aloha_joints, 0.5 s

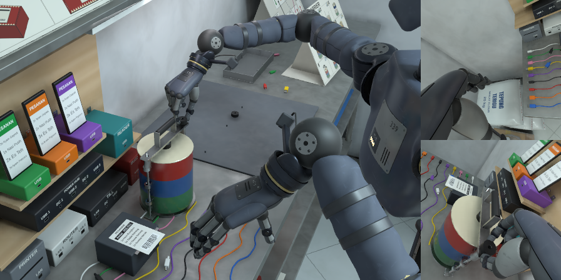R joints 77 78 -78 100 107 -49 -26, 534 -346 226, 7 11 -99, 75 65 12, 10, tips 14 31 124, 16 67 125, 6 45 63, -10 43 56, -22 42 51. L joints 75 61 -42 124 71 -102 50, 475 270 375, 0 0 -100, -100 0 0, 96, tips 15 12 123, 21 -106 124, 4 -106 125, -13 -107 122, -28 -104 102. Torso joints 787. Base. Camera 575 861 973, -8 -82 -56, -100 9 2
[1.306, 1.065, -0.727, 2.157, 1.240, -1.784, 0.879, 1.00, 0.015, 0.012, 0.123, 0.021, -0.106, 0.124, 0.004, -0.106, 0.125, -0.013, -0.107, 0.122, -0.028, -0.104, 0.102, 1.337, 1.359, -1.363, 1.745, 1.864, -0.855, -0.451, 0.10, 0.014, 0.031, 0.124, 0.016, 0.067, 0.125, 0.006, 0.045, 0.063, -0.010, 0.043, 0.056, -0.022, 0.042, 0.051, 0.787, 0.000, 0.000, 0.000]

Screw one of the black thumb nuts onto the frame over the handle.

[1.309, 1.063, -0.728, 2.157, 1.239, -1.787, 0.880, 1.00, 0.015, 0.012, 0.123, 0.021, -0.106, 0.124, 0.004, -0.106, 0.125, -0.013, -0.107, 0.122, -0.028, -0.104, 0.102, 1.378, 1.377, -1.410, 2.004, 1.109, -0.952, 0.840, 0.00, 0.017, 0.045, 0.120, 0.018, 0.053, 0.121, 0.006, 0.045, 0.063, -0.010, 0.044, 0.056, -0.022, 0.042, 0.051, 0.787, 0.000, 0.000, 0.000]
